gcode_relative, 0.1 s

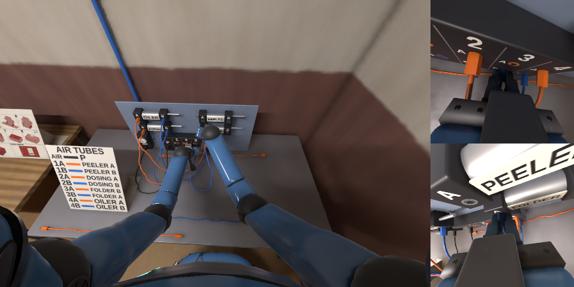R 696 91 977, 66 23 -71, 0 -95 -31, 16. L 696 146 825, 66 -16 -74, -1 -98 21, 16. Base. Camera 96 3 1638, 63 3 -78, 4 -100 0

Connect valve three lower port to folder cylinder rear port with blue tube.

T1 G91 G1 X3.8 Y0.7 Z-3.2 A-0.1 B0.5 C0.6 S0.4
T2 G91 G1 X-4.5 Y0.7 Z1.6 A0.0 B0.9 C-0.2 S0.2
M100 (base) 0.5 0.1 0.0
